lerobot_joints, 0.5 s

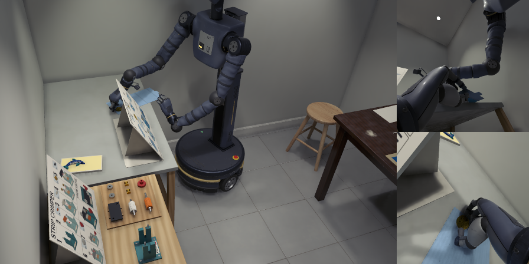R joints 34 12 -27 77 12 -68 23, 655 -150 -2, 1 0 -100, 100 4 1, 20, tips 17 22 106, 17 70 108, 6 45 65, -10 42 58, -22 41 52. L joints 18 -2 -42 39 -27 91 48, 373 -116 3, -5 -100 3, -9 -3 -100, 0, tips 15 -36 124, 16 -57 126, 6 -43 74, -10 -40 66, -21 -39 59. Torso joints 699. Base. Camera 1489 1488 1257, -53 -58 -62, -76 64 5
{"right_j1.pos": 34.2, "right_j2.pos": 12.1, "right_j3.pos": -27.5, "right_j4.pos": 76.9, "right_j5.pos": 11.5, "right_j6.pos": -68.0, "right_j7.pos": 22.5, "right_grip.pos": 21, "right_thumb_x.pos": 16.5, "right_thumb_y.pos": 22.4, "right_thumb_z.pos": 106.4, "right_index_x.pos": 17.2, "right_index_y.pos": 70.2, "right_index_z.pos": 107.7, "right_middle_x.pos": 6.0, "right_middle_y.pos": 44.8, "right_middle_z.pos": 64.8, "right_ring_x.pos": -10.1, "right_ring_y.pos": 42.1, "right_ring_z.pos": 57.5, "right_little_x.pos": -21.7, "right_little_y.pos": 41.1, "right_little_z.pos": 52.4, "left_j1.pos": 17.8, "left_j2.pos": -1.6, "left_j3.pos": -42.3, "left_j4.pos": 38.7, "left_j5.pos": -26.8, "left_j6.pos": 90.6, "left_j7.pos": 48.3, "left_grip.pos": 0, "left_thumb_x.pos": 15.0, "left_thumb_y.pos": -35.6, "left_thumb_z.pos": 124.2, "left_index_x.pos": 16.1, "left_index_y.pos": -56.6, "left_index_z.pos": 126.0, "left_middle_x.pos": 6.3, "left_middle_y.pos": -43.4, "left_middle_z.pos": 74.1, "left_ring_x.pos": -9.7, "left_ring_y.pos": -40.5, "left_ring_z.pos": 66.2, "left_little_x.pos": -21.3, "left_little_y.pos": -39.2, "left_little_z.pos": 59.4, "t1.pos": 699.1, "forward.pos": 0.0, "left.pos": 0.0, "turn_left.pos": 0.0}

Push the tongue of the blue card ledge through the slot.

{"right_j1.pos": 36.0, "right_j2.pos": 12.6, "right_j3.pos": -26.7, "right_j4.pos": 81.0, "right_j5.pos": 12.6, "right_j6.pos": -73.7, "right_j7.pos": 22.3, "right_grip.pos": 34, "right_thumb_x.pos": 14.8, "right_thumb_y.pos": 13.9, "right_thumb_z.pos": 108.5, "right_index_x.pos": 15.3, "right_index_y.pos": 80.3, "right_index_z.pos": 108.6, "right_middle_x.pos": 6.0, "right_middle_y.pos": 43.7, "right_middle_z.pos": 72.3, "right_ring_x.pos": -10.0, "right_ring_y.pos": 39.8, "right_ring_z.pos": 62.9, "right_little_x.pos": -21.2, "right_little_y.pos": 39.1, "right_little_z.pos": 54.9, "left_j1.pos": 17.8, "left_j2.pos": -1.6, "left_j3.pos": -42.3, "left_j4.pos": 38.7, "left_j5.pos": -26.8, "left_j6.pos": 90.6, "left_j7.pos": 48.3, "left_grip.pos": 0, "left_thumb_x.pos": 15.5, "left_thumb_y.pos": -41.7, "left_thumb_z.pos": 123.1, "left_index_x.pos": 17.4, "left_index_y.pos": -48.3, "left_index_z.pos": 124.4, "left_middle_x.pos": 6.3, "left_middle_y.pos": -43.5, "left_middle_z.pos": 73.1, "left_ring_x.pos": -9.7, "left_ring_y.pos": -40.5, "left_ring_z.pos": 65.3, "left_little_x.pos": -20.9, "left_little_y.pos": -38.5, "left_little_z.pos": 59.5, "t1.pos": 699.1, "forward.pos": -0.3, "left.pos": 0.0, "turn_left.pos": 0.0}
